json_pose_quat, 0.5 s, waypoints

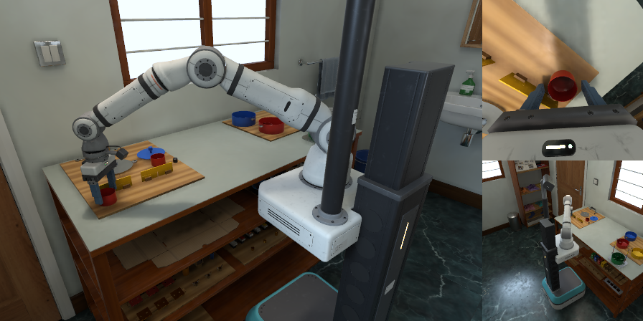R 451 574 42, 1 0 -100, -72 69 -1, 74. Base. Camera -453 713 541, 72 -54 -43, -60 -80 -1
{"arm": {"position": [0.451, 0.574, 0.042], "rotation": [0.003, -0.391, 0.920, -0.003], "gripper": 0.074}, "base": [0.000, 0.000, 0.000]}

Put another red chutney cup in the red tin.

{"arm": {"position": [0.451, 0.573, 0.041], "rotation": [0.003, -0.391, 0.920, -0.002], "gripper": 0.047}}
